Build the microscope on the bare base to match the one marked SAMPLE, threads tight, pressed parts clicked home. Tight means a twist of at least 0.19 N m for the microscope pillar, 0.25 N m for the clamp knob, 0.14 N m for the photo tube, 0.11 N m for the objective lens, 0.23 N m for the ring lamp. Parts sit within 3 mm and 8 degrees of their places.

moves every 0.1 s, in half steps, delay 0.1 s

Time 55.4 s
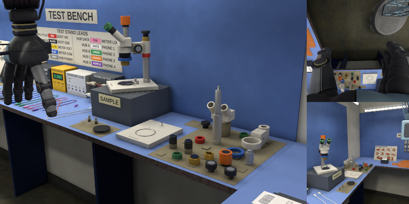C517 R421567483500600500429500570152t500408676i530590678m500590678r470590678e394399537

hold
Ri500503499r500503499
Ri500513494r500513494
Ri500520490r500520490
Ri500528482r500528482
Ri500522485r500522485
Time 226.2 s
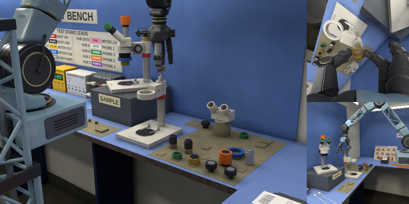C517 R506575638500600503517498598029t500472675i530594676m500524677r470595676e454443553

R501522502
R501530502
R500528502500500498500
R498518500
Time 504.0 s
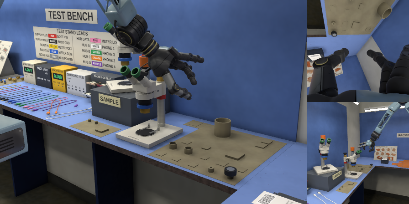C517 R531581555567574509530462588054t500460675i530625657m500538678r470624657e430440500

R564598436479488503500
R563602438479488503500
R563606440477488502500
R560602443479488501500
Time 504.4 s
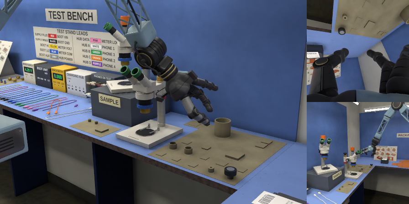C517 R546603540564577501523480595054t500460675i530625657m500538678r470624657e449455508

R554596448481488501500e575572513
R549582453483490502500e564566508
R538566462485492500500e549556508
R527548474490494499500e537542507
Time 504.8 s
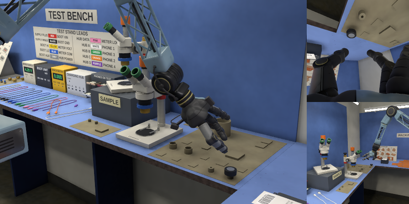C517 R556621530563578496516492598054t500460675i530625657m500538678r470624657e460466511

R517532482494496500500e524526504
R511518490e515516500
R505506497498500500500e506506500
Re502502500
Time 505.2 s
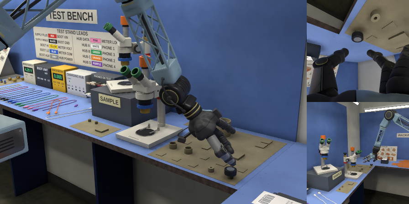C517 R560628526563578494513497599054t500460675i530625657m500538678r470624657e465472512

hold
hold
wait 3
R498516500
R496534501
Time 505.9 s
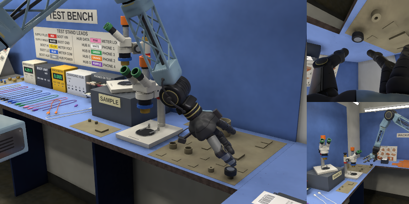C517 R560628526563577493513498599054t500460675i530625657m500538678r470624657e466472512

R496550501
R500552500
R498544500500498500500
R500530500
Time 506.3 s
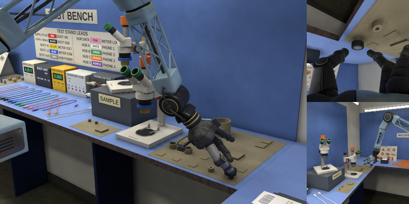C517 R560637526563577493513498599054t500460675i530625657m500538678r470624657e470479513

R500514500
R500504500500500500500
hold
Rt500501500m500498500
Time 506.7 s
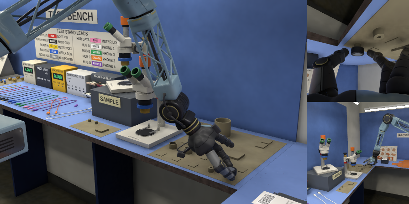C517 R560641526563577493512498599054t500460675i530625657m500538678r470624657e472482513

Rt500505500m500495500
Rt500508500m500492500
Rt500511500m500489500
Rt500501500m500497500
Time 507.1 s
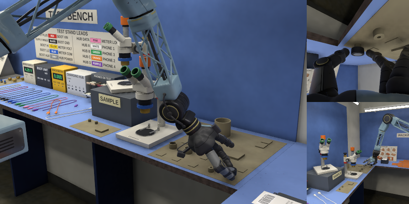C517 R560641526563577493513498599047t500464676i530625657m500534678r470624657e472482513

Rt500507499i500498502m500488497r500496503
Rt500513496i500494505m500479493r500493506
Rt500519494i500492507m500472489r500492506
Rt500519494i500492507m500474490r500492506
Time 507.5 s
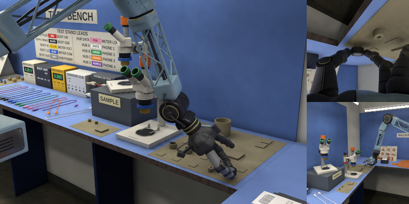C517 R560641526563577493513498599035t500469675i530623659m500526677r470621660e472482513

Rt500519494i500492506m500473490r500492506
Ri500492506r500492505
Ri500493505r500492505
Ri500493505r500492505
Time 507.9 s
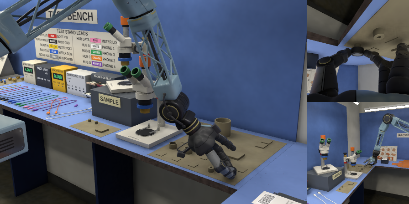C517 R560641526563577493513498599033t500470675i530613667m500526677r470612667e472482513

R500498500i500495503r500492505
R500484500r500492504
R497466503i500499500r500492504
R489448520505498503500i500497501r500493504e474458489
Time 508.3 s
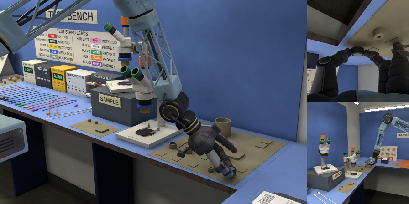C517 R560639526563577493512498599033t500470675i530606671m500526677r470601673e470479513

R480440540512496509500i500496502r500495503e467446483
R466434568519494515500i500494503e462438480
R452432591524492518500i500494503e455438480
R447432604530490522500e455442482
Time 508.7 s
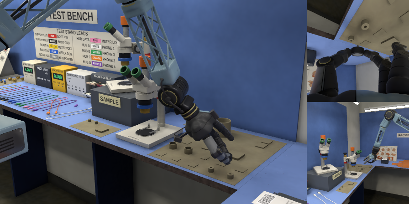C517 R554627536558582503510490599033t500470675i530601674m500526677r470595676e463468509

R446432606531490522500i500496502e453450488
R448430607531490522500e457454491
R444434608531490524500e466464487
R444446606536486528500e493474469
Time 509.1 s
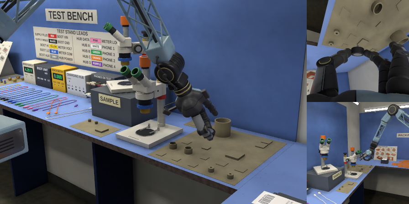C517 R543613558544586524506470595033t500470675i530597676m500526677r470595676e454458507

R445458604543484534500e524490453
R447474604552482538500e556512442
R452486601560480542500e576536443
R450496599561478544500e591560451
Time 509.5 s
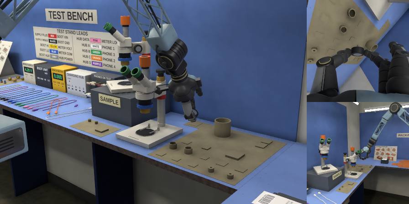C517 R533606577525584549507449586033t500470675i530596676m500526677r470595676e458457501

R448492607563478545500i500498500e594580462
R445488610561480544500e598594465
R446486608558482541500e591602474
R454484594549484535500
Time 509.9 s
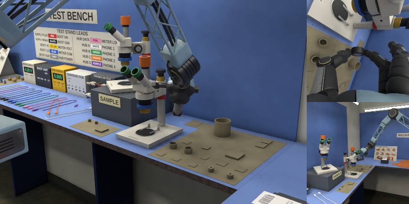C517 R521604600494560580516422560033t500470675i530594676m500526677r470595676e474471494

R460486577541486527500
R469490558530490520500
R481496536521494514500
R491498520512498509500
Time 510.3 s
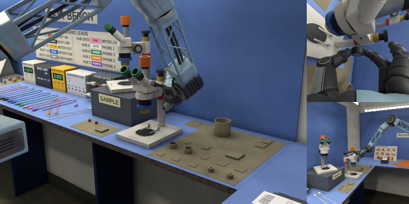C517 R512600616477534591528412540033t500470675i530594676m500526677r470595676e486486493

R496500509
hold
R500500500502500500500
R500500500
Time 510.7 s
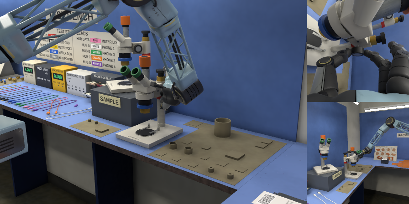C517 R511600619475528593531412535033t500470675i530594676m500526677r470595676e488490493

R500500500
hold
hold
hold
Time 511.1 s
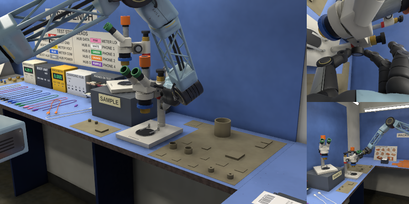C517 R511600619475528593531412535033t500470675i530594676m500526677r470595676e488491493

R494498499500504498500
R488496499499508498500
R485496500498508500500
R486498505
R492502506
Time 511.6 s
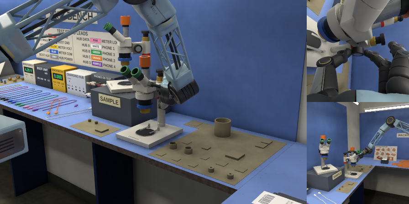C517 R509599619479528594532411534033t500470675i530594676m500526677r470595676e487488492

hold
hold
R498500501
hold
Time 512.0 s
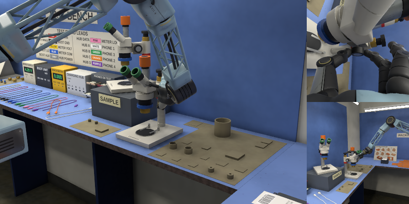C517 R508599620479528594532412534033t500470675i530594676m500526677r470595676e487488493

R498498501
hold
R498498500
hold
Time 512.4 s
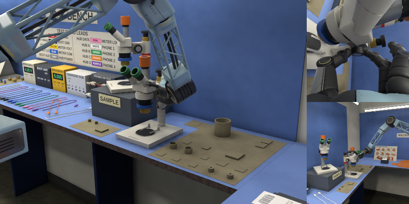C517 R508599620479529594532412534033t500470675i530594676m500526677r470595676e487488493

R498500501
R497500503
R495500505
hold
hold
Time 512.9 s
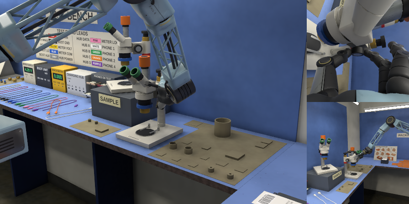C517 R508599621479528594532412534033t500470675i530594676m500526677r470595676e487488493

hold
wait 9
R495500503
R492500506
R492500506
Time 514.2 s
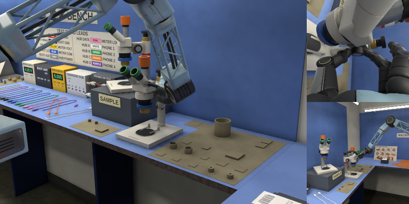C517 R507599621479528594532412534033t500470675i530594676m500526677r470595676e486488494

hold
hold
hold
hold
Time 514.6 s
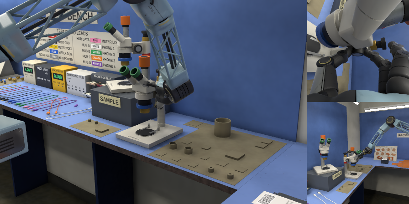C517 R506599622479528594532412534033t500470675i530594676m500526677r470595676e486488494

hold
hold
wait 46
Rt500511497m500485496
Rt500501500m500498500
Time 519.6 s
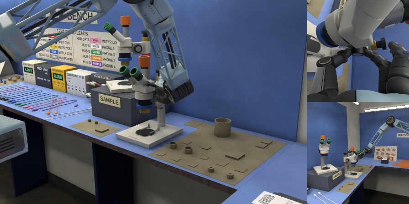C517 R506599622479528594532412534033t500470675i530594676m500526677r470595676e486488494

Rt500499500m500501500
hold
Rt500499500
Rt500499500m500500499
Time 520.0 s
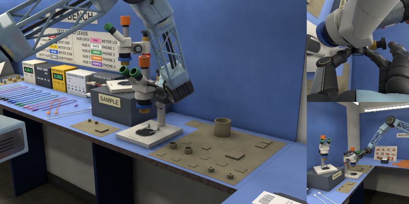C517 R506599622479528594532412534037t500469675i530594676m500529678r470595676e486488494

Rt500495500i500502499m500504500r500502499
Rt500492500i500514493m500508500r500515492
Rt500492500i500517491r500519489
Rt500496500i500520488r500522486
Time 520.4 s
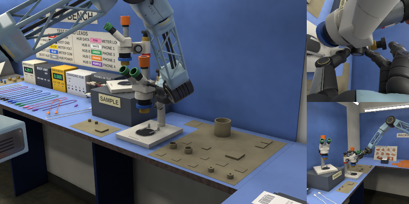C517 R506599622479528594532412534044t500465676i530597675m500532678r470598675e486488494

Rt500499500i500515490r500516489
Ri500512491r500511491
R503498495i500509493r500506495
R511496482
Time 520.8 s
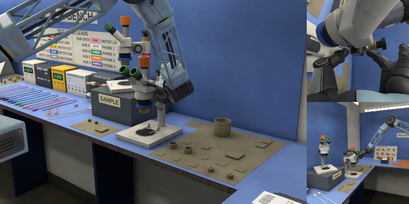C517 R506599622479528594532412534053t500461676i530619662m500537678r470621660e486488494

R521492466r500502498
R531488452
R536470449496506499500t500496500m500504500
R537442458492514498500t500493500m500507500
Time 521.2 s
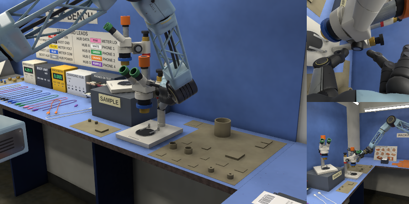C517 R510598616479528594532412534053t500461676i530624657m500537678r470624658e487487490

R534414471486520499500t500490500m500510500
R534398480484524500500t500488500m500512500e435398471
R537390485482528499500t500487500m500512500e422394474
R539386483480530499500t500487500m500512500
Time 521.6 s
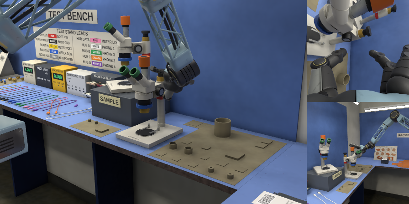C517 R518583609491536593536414537070t500452676i530624657m500546678r470624657e478470484

R537382485480530499500t500487500m500512500
R537380485480530497500t500490500m500510500
R539382483480532497500
R536390487482530498500
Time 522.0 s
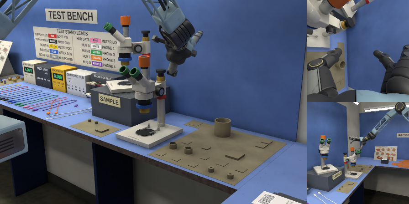C517 R526560605510549587544420540099t500438676i530624657m500560678r470624657e460451480

R532402489484526498500t500498500
R531412491484522498500
R529420493486522499500
R524424494486520499500
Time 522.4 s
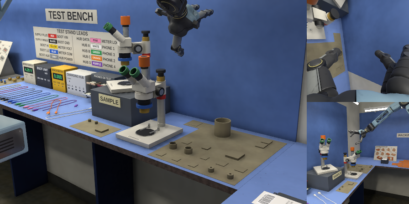C517 R534540602525558577551424540104t500436676i530624657m500563678r470624657e443440482

R522430493486520499500
R519440499486520499500
R513454507487522501500e455492540
R506462516487522501500e461498542
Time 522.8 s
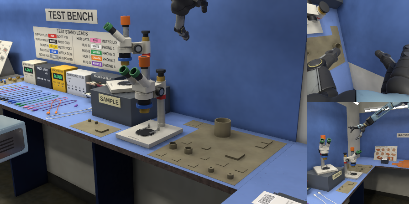C517 R539525601537566566557428540105t500435676i530624657m500563678r470624657e428435490

R501478521485522502500e463504548
R490498532485522502500e464512559
R483514541486522505500e467516566
R480520545486522505500e468520570
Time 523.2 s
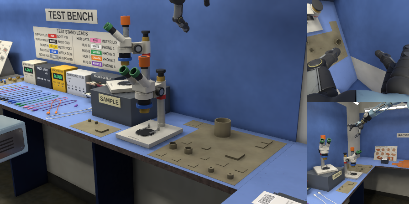C517 R539521604543571555564433537105t500435676i530624657m500563678r470624657e423436497

R477528544486524507500e471526575
R469538548485528511500e473534582
R464550551484532513500e473546592
R460560552482538516500e472558602
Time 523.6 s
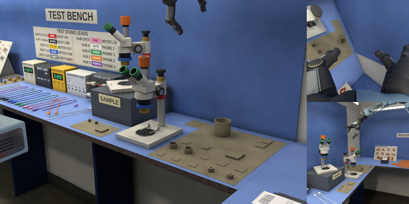C517 R535526612547578541573440531105t500435676i530624657m500563678r470624657e418441511

R455576546482546524500e480572611
R450588541480552530500
R449598537481556534500e518594599
R448598534481556534500e551598577
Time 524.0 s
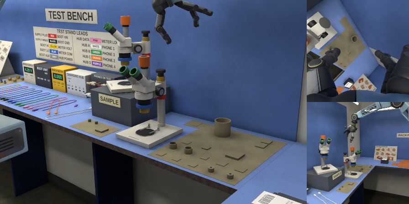C517 R526540621543589517589455512105t500435676i530624657m500563678r470624657e414454532

R449598530482556537500e576600558
R454596528482554537500e592606546
R456592526485552535500e597610539
R459586523485548533500e595618532
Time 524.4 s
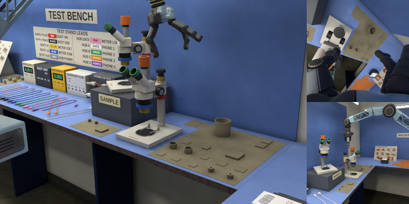C517 R515558627522597492595477479105t500435676i530624657m500563678r470624657e427473545

R460580519486544531500e588622526
R465574518488542530500e578628526
R469568515489538528500e564632524
R474558512492532525500
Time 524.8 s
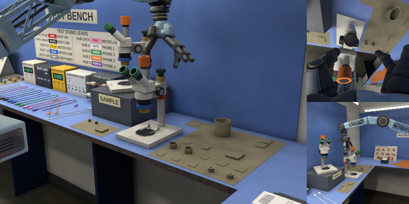C517 R505575632495598478585493448105t500435676i530624657m500563678r470624657e446502552

R482542508494522517500
R487526503497512512500
R492512500
hold
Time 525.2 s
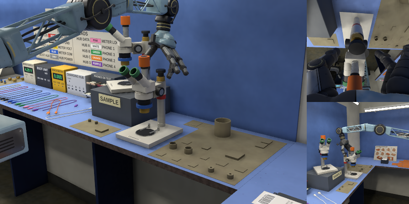C517 R502582634483596476578498437105t500435676i530624657m500563678r470624657e449514554

R500502500500500502500
hold
hold
hold
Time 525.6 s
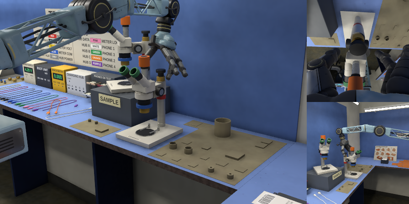C517 R502583634482595476577499436105t500435676i530624657m500563678r470624657e450517554

hold
hold
R499510498
R495522497500502500500
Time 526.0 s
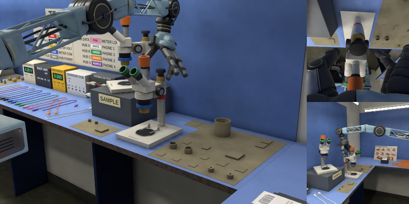C517 R502583634482595476577499437105t500435676i530624657m500563678r470624657e450517554

R489538493500504500500
R488548491
R488548489500502500500
R492542490
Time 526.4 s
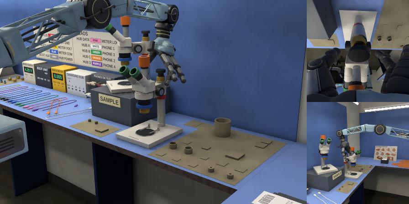C517 R500590632481595476576499435105t500435676i530624657m500563678r470624657e449512553

R494532492
R497520495
R499508498
hold
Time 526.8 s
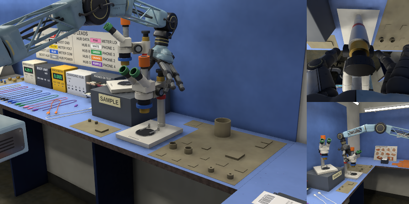C517 R499597631481595476576499435105t500435676i530624657m500563678r470624657e448509553

hold
Rt500503500m500498500
Rt500506500m500494500
Rt500510500m500491500
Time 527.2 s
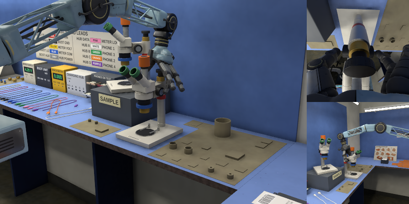C517 R499597631481595476576499435101t500437676i530624657m500561678r470624657e448509553

Rt500511500m500489500
Rm500488500
Rt500506500m500488500
Rt500493500m500494500
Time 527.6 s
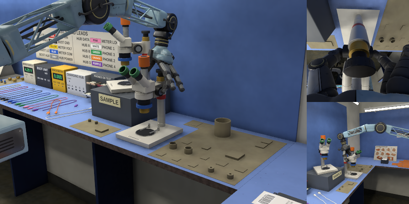C517 R499597631481595476576499435081t500446676i530624657m500550678r470624657e448509553

Rt500500501i500498502m500491499r500498502
Rt500511499i500494505m500477496r500494505
Rt500524497i500493506m500462490r500493506
Rt500526496i500492506m500460489r500492506
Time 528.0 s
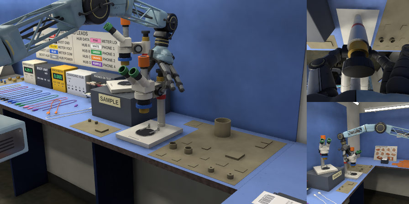C517 R499597630481595476576499435076t500446676i530621660m500545677r470621660e448509553

Rt500531494i500492506m500455486r500492506
Ri500492506r500492506
Rt500530495i500492505m500455486r500492505
Ri500492505r500492505
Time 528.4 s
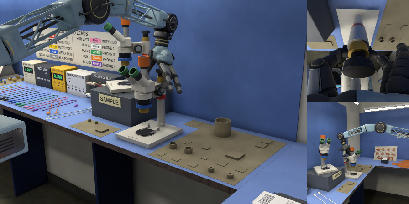C517 R499597630481595476576499435074t500448676i530612667m500545677r470612667e448509553

Ri500492505r500492505
Ri500492505r500492505
Ri500492504r500492505
Ri500495502r500493504
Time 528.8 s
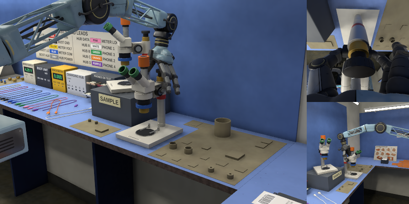C517 R499597630481595476576499435074t500448676i530602673m500545677r470602673e448509553

Ri500497501
Ri500496501
hold
Ri500497501r500499500
hold
Rr500499500
